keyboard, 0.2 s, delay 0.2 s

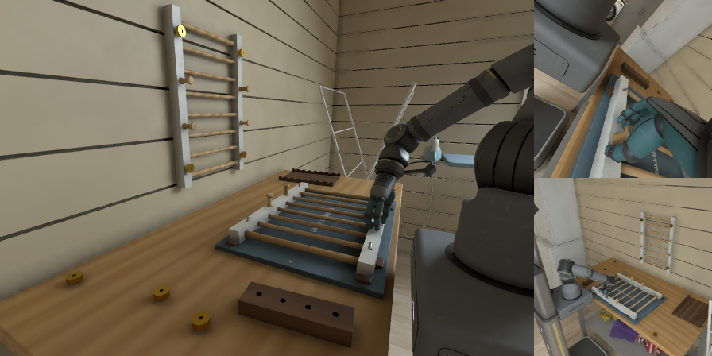R 267 253 577, 0 100 -1, -74 0 -67, 36, tips 12 14 105, 20 63 105, 5 63 105. Base. Camera 309, 0 24 97, 100 0 0

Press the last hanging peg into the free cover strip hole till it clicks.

> d1 r15 x19 thumb -1 -9 3 index 1 3 0 middle 0 5 1
